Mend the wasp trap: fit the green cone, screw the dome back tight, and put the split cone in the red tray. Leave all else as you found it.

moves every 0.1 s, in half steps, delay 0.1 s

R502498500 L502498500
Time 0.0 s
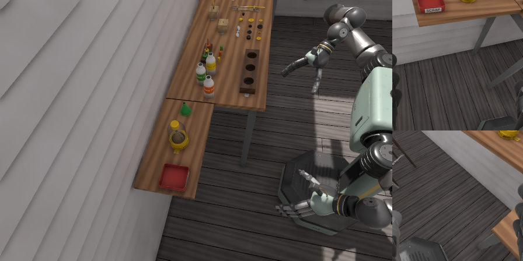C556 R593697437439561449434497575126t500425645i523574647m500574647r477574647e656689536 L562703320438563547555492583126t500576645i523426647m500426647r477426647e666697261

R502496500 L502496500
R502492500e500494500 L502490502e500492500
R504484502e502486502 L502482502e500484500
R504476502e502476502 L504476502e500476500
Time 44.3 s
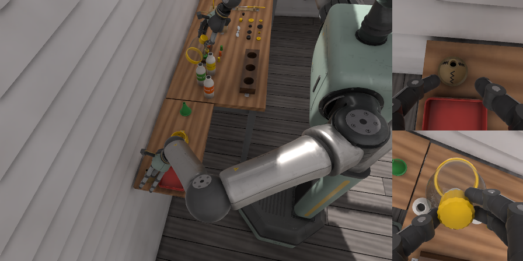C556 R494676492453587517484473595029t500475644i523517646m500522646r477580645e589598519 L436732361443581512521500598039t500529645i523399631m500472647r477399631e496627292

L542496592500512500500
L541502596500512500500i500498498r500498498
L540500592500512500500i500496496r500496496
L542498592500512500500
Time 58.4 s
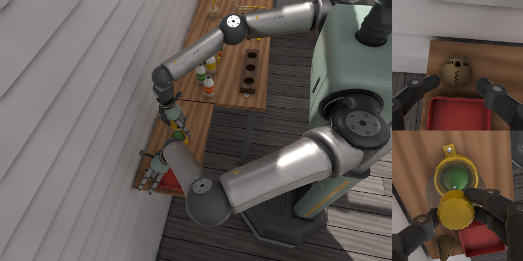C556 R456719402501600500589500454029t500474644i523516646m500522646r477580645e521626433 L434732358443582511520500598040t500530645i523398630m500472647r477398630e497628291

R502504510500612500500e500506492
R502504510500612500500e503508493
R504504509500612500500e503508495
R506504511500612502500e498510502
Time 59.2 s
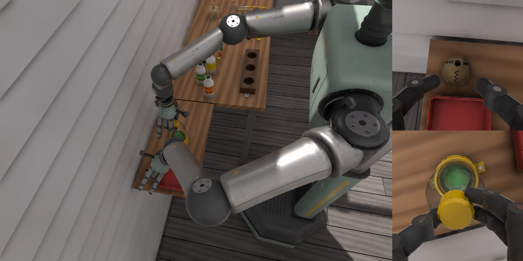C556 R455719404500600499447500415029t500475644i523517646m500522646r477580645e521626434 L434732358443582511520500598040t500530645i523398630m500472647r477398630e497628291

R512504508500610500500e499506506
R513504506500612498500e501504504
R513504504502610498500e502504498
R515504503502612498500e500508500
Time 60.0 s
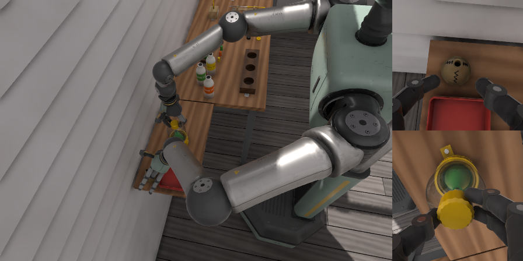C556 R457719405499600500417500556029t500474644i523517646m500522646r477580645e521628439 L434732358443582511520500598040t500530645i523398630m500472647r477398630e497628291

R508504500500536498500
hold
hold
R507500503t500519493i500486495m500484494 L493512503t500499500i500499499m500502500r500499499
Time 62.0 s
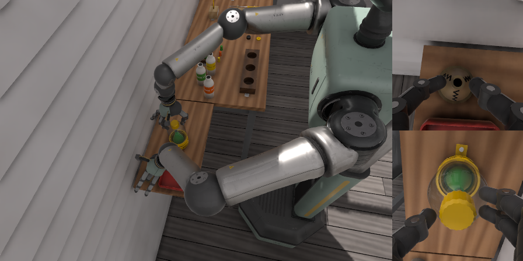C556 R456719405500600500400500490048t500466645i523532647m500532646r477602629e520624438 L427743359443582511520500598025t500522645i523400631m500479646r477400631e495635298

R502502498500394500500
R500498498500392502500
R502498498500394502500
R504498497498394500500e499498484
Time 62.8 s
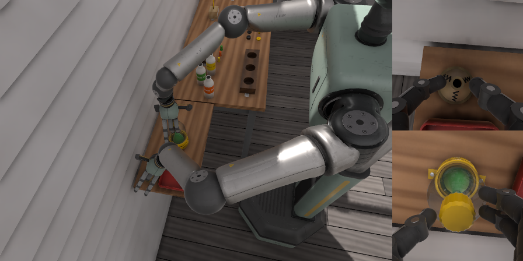C556 R456719403500600500511500401048t500467645i523532647m500532646r477602629e520620434 L427743359443582511520500598025t500522645i523400631m500479646r477400631e495635298

R509500496500394500500e498502488
R508496498498394500500e501506494
R510498500498394500500e500506498
R508498500498394502500e500500500
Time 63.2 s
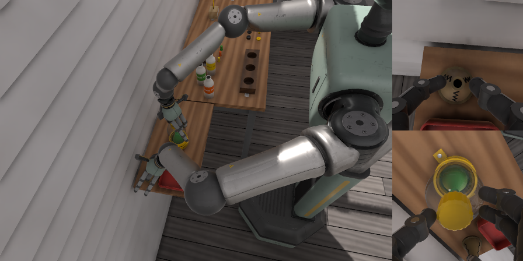C556 R456719402500600500579500439048t500467645i523532647m500532646r477602629e521619434 L427743359443582511520500598025t500522645i523400631m500479646r477400631e495635298

R510500500500396502500e500506498
R511498502500394500500e497506496
R511498502500394500500e498506498
R507496505498392502500e500502500
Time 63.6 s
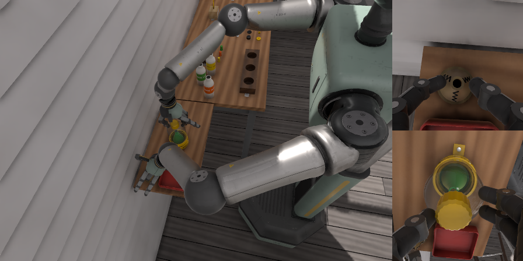C556 R457719402500600500599500513048t500467645i523532647m500532646r477602629e520619435 L427743359443582511520500598025t500522645i523400631m500479646r477400631e495635298

R507498507498394500500e500500500 Le499502506
R508500509500392500500e499500496
R507500505500394502500e500502500
R503494506498394502500e500498502
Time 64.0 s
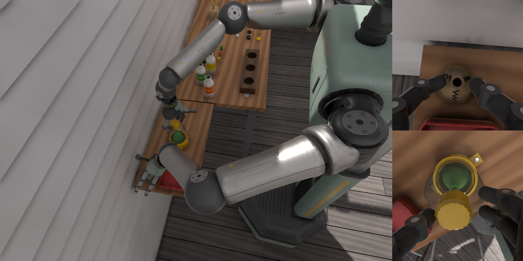C556 R458719403500600500560500580048t500467645i523532647m500532646r477602629e520618436 L427743359443582511520500598025t500522645i523400631m500479646r477400631e495635298

R505498507498394500500e502504498
R503498507500396500500e498500492
R503498507500394500500
R501498506498394500500
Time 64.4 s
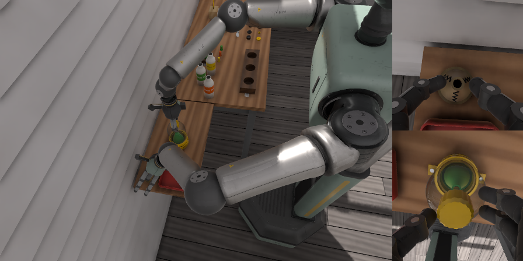C556 R458719404500600500486500599048t500467645i523532647m500532646r477602629e521617437 L427743359443582511520500598025t500522645i523400631m500479646r477400631e495635298

R501498506498398500500
R501498506498416502500
R501498504498436502500
R503498504500464500500
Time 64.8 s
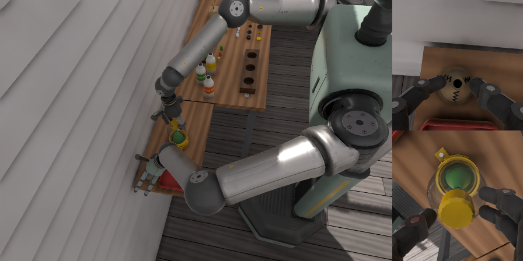C556 R457719405500600500426500567048t500467645i523532647m500532646r477602629e521611435 L427743359443582511520500598025t500522645i523400631m500479646r477400631e495635298

hold
hold
hold
R502500502t500501500i500498500m500498500 Lt500499500i500498498m500501500r500498498
Rt500505500i500495500m500495500 L504500501t500496500m500505500
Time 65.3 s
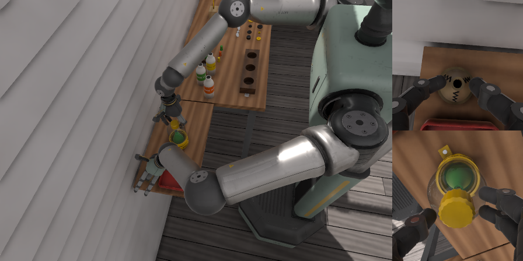C556 R457719405500600500420500560048t500467645i523532647m500532646r477602629e521610435 L427743359443582511520500598025t500522645i523400631m500479646r477400631e495635298

R502498502 Lt500492500m500508500
Rt500505500i500495500m500495500 Lt500496500i500497497m500505500r500497497
R502498502t500505500i500495500m500495500 Lt500496500m500505500
Rt500505500i500495500m500495500 Lt500496500m500504500
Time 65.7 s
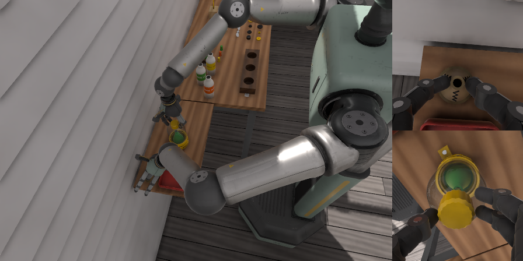C556 R457719405500600500420500560039t500470645i523527647m500527646r477602629e521611434 L427743359443582511520500598014t500517645i523401632m500485647r477401632e495635298

Rt500505500i500495500m500495500 Lt500498500i500497497m500504499r500497497
Rt500499500i500495500m500495500 Lt500495498i500499499m500508496r500499499
Ri500495500m500501500 Lt500495498i500504503m500509496r500504503
Ri500495500 L502494500t500493497i500506505m500510496r500506505
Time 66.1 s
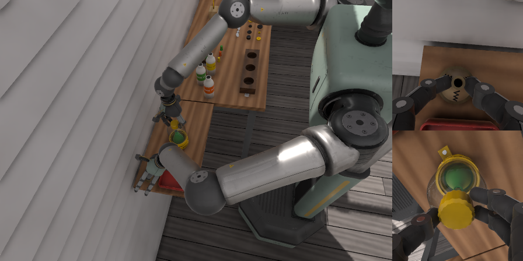C556 R457719405500600500420500560033t500473645i523521647m500524647r477602629e521611434 L427743359443582511520500598011t500516645i523401633m500487646r477401633e495635298

Ri500495500m500501500 L502474500i500506504m500509497r500506504
Ri500495500 L502450502i500504503r500504503
Rt500509498i500494498m500493498r500498502 L508430498t500494498
Rt500516495i500490495m500487496r500494505 L521428492i500504503r500505503
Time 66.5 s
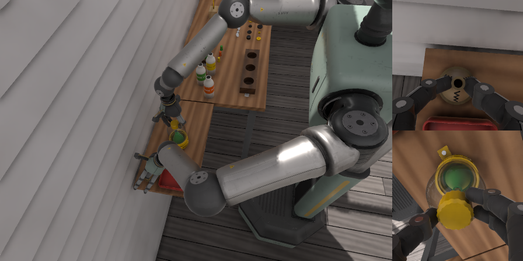C556 R457719405500600500420500560036t500471645i523517647m500525647r477602629e521611434 L427738359443582512520500598010t500515644i523409639m500487646r477409639e495632296

R506498501500508500500t500513496i500492496m500490497 L549456480i500502501r500502501
R506498501500518500500t500514496i500490496m500490497r500494505 L578490473
R506498501500538500500t500516495i500488496m500488497r500494505 L597510477500502498500r500502501
R506498499500558500500t500517494i500487495m500487496r500494505 L602510489499504496500r500504502
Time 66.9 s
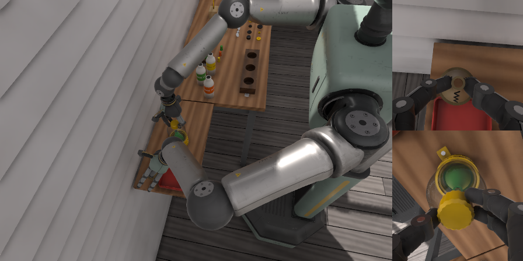C556 R457719405500600500424500565031t500474644i523517646m500522646r477597634e521611434 L436729355443582511520500598010t500515644i523414642m500487646r477412640e499627287

R506498499500582500500t500518494i500486495m500486496r500493505 L583506498499504494500e508496488
R506498497500600500500 L562504504499502494500r500504502e502498500
R506498497500606500500t500520493i500484494m500483495 L531502504r500504502
R504498497500610500500t500523492i500482493m500481494r500497502
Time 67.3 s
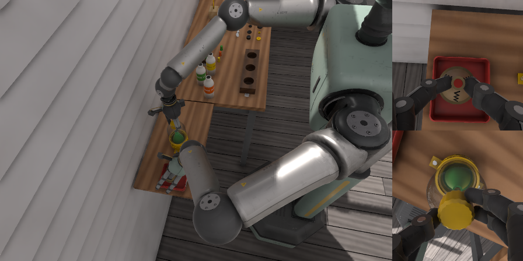C556 R458719404500600500472500596030t500475644i523517646m500522646r477590640e521615436 L454731354446583512522500598010t500515644i523416643m500487646r477416642e501626282

R503498495500612500500t500525490i500481492m500480493r500497502 L502498500r500504502
R501498496500610500500
R500498498500610500500r500499500
R500498498500610500500
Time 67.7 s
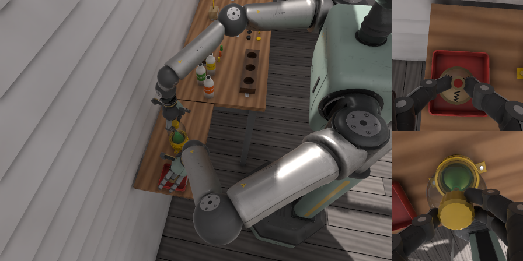C556 R458719403500600500551500586029t500475644i523516646m500522646r477587641e520621437 L455731354447584512522500598010t500515644i523416643m500487646r477420644e501627282

R498498498500608500500
R498498500500608500500r500497502e500518480
R498498500500608500500r500495503e500506480
R498498502500610500500e501504482
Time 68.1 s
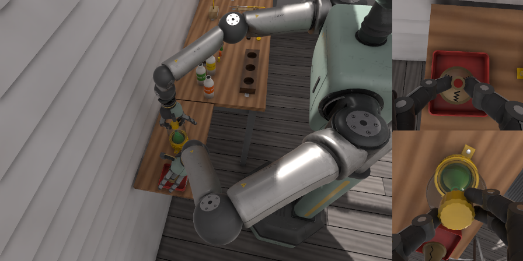C556 R457719402500600500597500523029t500475644i523516646m500522646r477586641e521626435 L455731354447584512522500598010t500515644i523416643m500487646r477421645e501627282

R498496502500610500500m500479492r500498501e501504482
R499498504500610500500e501504484
R499496506500610500500e499504484
R501496506500608500500e499504486
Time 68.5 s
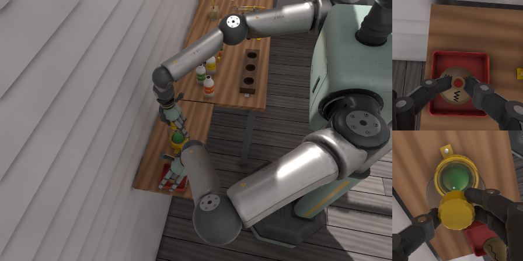C556 R456720402500600500583500444029t500475644i523516646m500522646r477582644e521626433 L455731354447584512522500598010t500515644i523416643m500487646r477421645e501627282

R501498506502610500500e503502483
R502496508500610500500
R503496507500610500500e499504494
R505496507500608500500e499500496
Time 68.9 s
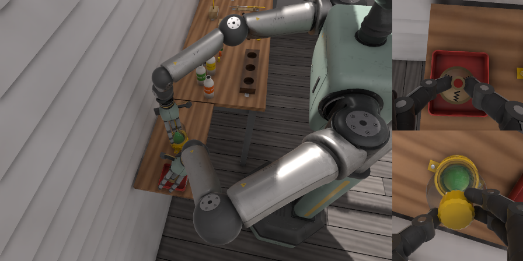C556 R455720403500600500515500401029t500475644i523516646m500522646r477582644e521627433 L455732354447584512522500597010t500515644i523416643m500487646r477421645e501627282

R505496507500610500500e499502496
R507496507500610500500e500504498
R507496507500610498500e501504496
R509496506500608498500e502504498
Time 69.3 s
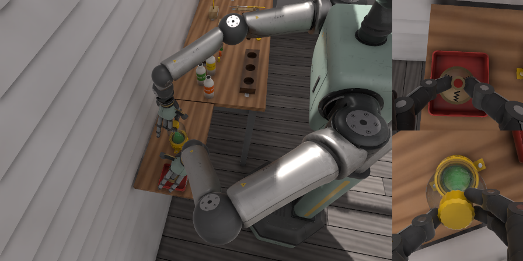C556 R455720404500600500438500421029t500475644i523516646m500522646r477582644e521627434 L455731354447584512522500598010t500515644i523416643m500487646r477421645e501627282

R511496506500612500500e499502506
R511496504500610500500e501502506
R511496504500610500500e498504502
R511496502500606500500
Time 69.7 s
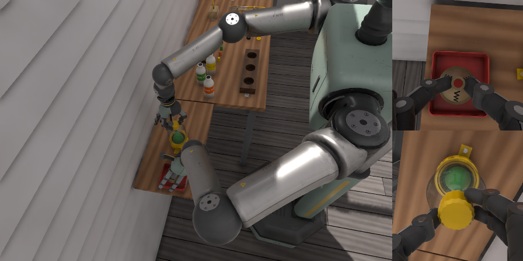C556 R456720405500600500400500491029t500475644i523516646m500522646r477582644e521627437 L455731354447584512522500598010t500515644i523416643m500487646r477421645e501627282

R509496502500586500500t500522492i500483493m500481493r500499500
R508496500500566500500t500523491i500482493m500480493
R506496501500550500500t500524490i500481492m500479492r500499500
R507496503500540500500r500497501
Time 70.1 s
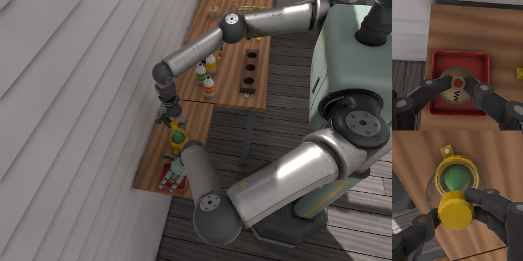C556 R457720405500600500415500552030t500475644i523516646m500523646r477581644e521629438 L455731354447584512522500598010t500515644i523416643m500487646r477421645e501627282

R507496505500532500500i500484493
R507496505500526500500
R507496505500516500500
hold
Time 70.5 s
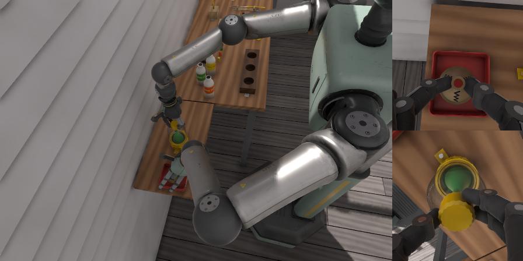C556 R457720404500600500429500571030t500475644i523513646m500523646r477579645e521630438 L455731354447584512522500598010t500515644i523416643m500487646r477421645e501627282

R507496507
hold
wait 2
L505496503
Rm500477491
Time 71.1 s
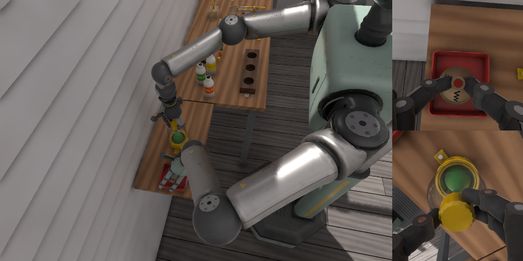C556 R457720404500600500430500572030t500475644i523513646m500523646r477579645e521630439 L455731354447584512522500598010t500515644i523416643m500487646r477421645e501627282

L505496503
hold
hold
hold
R507496507500500500500t500513496i500493497m500488496 L503514504
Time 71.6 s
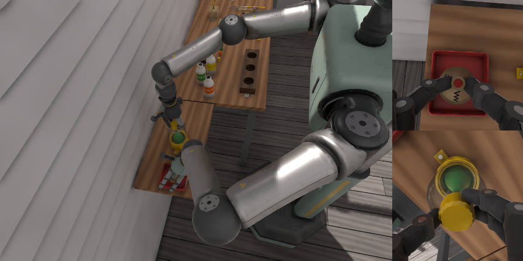C556 R457720404500600500430500572030t500475644i523513646m500523646r477579645e521630439 L455731354447584512522500598010t500515644i523416643m500487646r477421645e501627282

R507496507500496500500t500501500i500499500m500499500 L503530504
R507496507500494500500t500499500i500501500m500501500 L503536504
R507496507500494500500 L503534506
R507498505500492498500t500500499i500500499m500501500 L503528504
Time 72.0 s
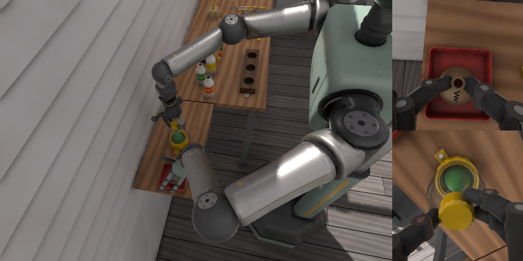C556 R457720404499600500427500569034t500473645i523515646m500525647r477579645e521630439 L455738355447584512522500598010t500515644i523416643m500487646r477421645e501630284

R507498505500492498500t500500499i500500499 L502522502
R507498505500494500500t500496500i500504500m500504500r500502499 L502510502
Rt500491500i500513500m500508500r500512493 L504502501
R507498503t500485501i500522500m500511500r500517491
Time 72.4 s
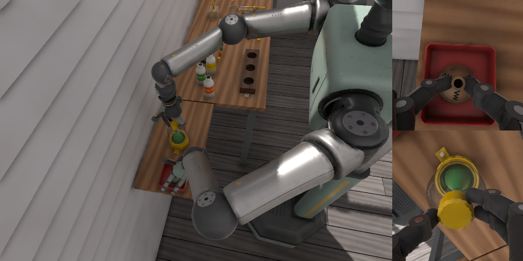C556 R458720405500600500425500566038t500471644i523518646m500526647r477579644e521630439 L455742355447584512522500598010t500515644i523416643m500487646r477421645e500633285

Ri500521500m500511500r500516490
Rt500492500i500512500m500507500r500513491
Rt500498500r500509493
Rt500501500 L502498500
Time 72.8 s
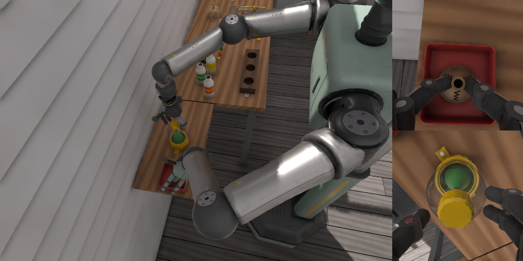C556 R458720405500600500424500565061t500459645i523538646m500537647r477598633e521630439 L455742355447584512522500598010t500515644i523416643m500487646r477421645e500633285

R506498501r500503497 L500498500
Rr500501499
hold
Rr500503497
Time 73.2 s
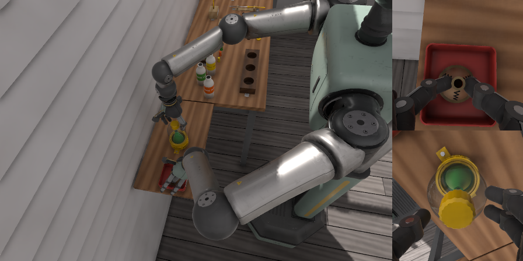C556 R458720405500600500424500565060t500460645i523538646m500538647r477600631e521630439 L455742355447584512522500598010t500515644i523416643m500487646r477421645e500633285

R504498501
R504492501500496500500 Lt500497499i500498499m500505499
R504480501500488500500 L502496500t500501500i500499500m500501500
R504468501500478500500r500502498 Lm500499500
R506456501500470500500e500464500 Lt500501500
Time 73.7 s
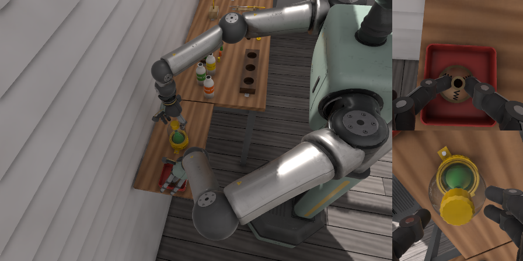C556 R458717405500600500420500560060t500460645i523538646m500538647r477600631e521629439 L455742354447584512522500598012t500516645i523415643m500487647r477421645e500633285

R509450502500466500500r500504496e497452507 Lt500501500m500499500
R509446506500464502500r500504496e501448514 Lt500501500m500498500r500498499e497498507
R517446515501464504500r500503497e504446534 Lt500506500i500496498m500494500r500495497
R527446525502466508500e509444559 L503496504t500509500i500489493m500491500r500487492
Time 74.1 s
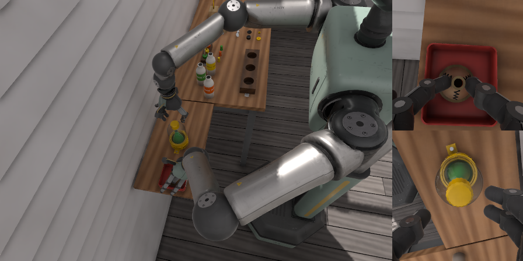C556 R458707405499600501408499538060t500460645i523538646m500538647r477600632e521619442 L455742354447584512522500598015t500517645i523415643m500485647r477420644e500633285

R542456541503470514500e522442592 L511490502t500512500i500488491m500489500r500486492
R555460555502478520500r500503498 L520470498t500512500i500492494m500488500r500487491
R567466562502482522500 L529456492t500513500m500488500r500488491
R574464565503482526500r500504496 L532440486t500513500i500490491m500487500r500494495
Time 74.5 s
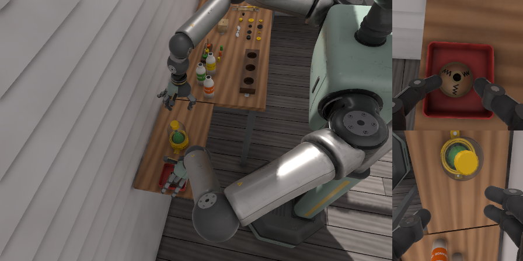C556 R467698415487599502403486519060t500460645i523538646m500538647r477600632e525607462 L457738354447584512522500597038t500529645i523407637m500473647r477404635e501631284

R576464567505482526500r500502498 L526430475500502502500t500509500r500496497
R574466567505482526500e568476599 L505424460501504506500r500496497
R572468568505482526500e577478595 L488424447502504508500i500494495r500496496
R572468568505482526500 L478426439502504508500
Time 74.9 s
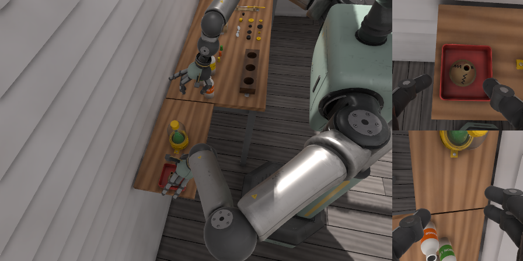C556 R481690430466594502406466505060t500460645i523538646m500538647r477603629e539601487 L460723347445582514524500597058t500539645i523402633m500463647r477401632e506624273

R565470563505484524500 L477434443502504508500i500497498r500496496
R553476551503488518500 L479444455501502506500i500498498r500498498
R535484534502492512500 L486462470501502504500
R516492517501496506500e527516525
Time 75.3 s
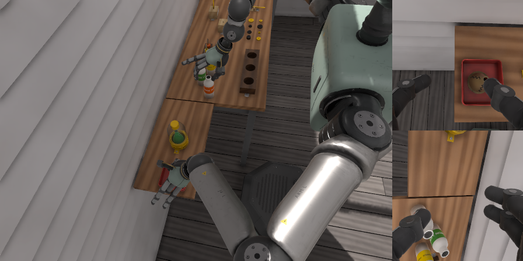C556 R493684442451587500413451494060t500460645i523538646m500538647r477603629e557600505 L455710336441579516526500596059t500539645i523399630m500462647r477402633e519619259

L497496496i500499499
L500500500r500498498
hold
hold
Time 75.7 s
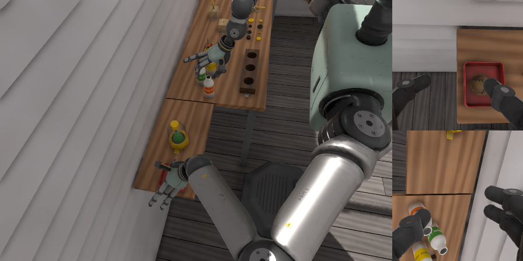C556 R494684444450587500414450493060t500460645i523538646m500538647r477603629e561602508 L454709335441579517527500596059t500539645i523398629m500462647r477403634e521619257

hold
L506496501
hold
hold
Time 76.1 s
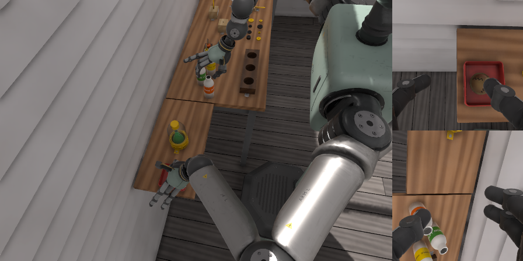C556 R494684444450587500414450493060t500460645i523538646m500538647r477603629e561602508 L455709335441579517527500596059t500539645i523398629m500462647r477404635e521619257

hold
hold
hold
hold
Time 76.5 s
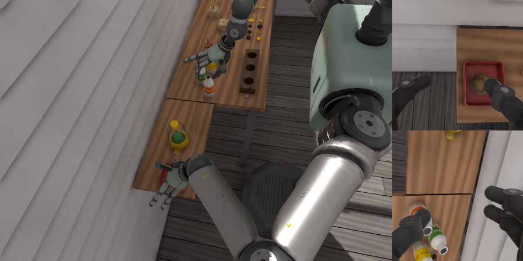C556 R494684444450587500414450493060t500460645i523538646m500538647r477603629e561602508 L455709335441579517527500596059t500539645i523398629m500462647r477404635e521619257

hold
hold
hold
hold
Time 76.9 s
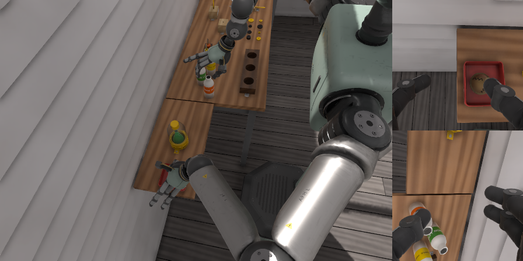C556 R494684444450587500414450493060t500460645i523538646m500538647r477603629e561602508 L455709335441579517527500596059t500539645i523398629m500462647r477404635e521619257

done
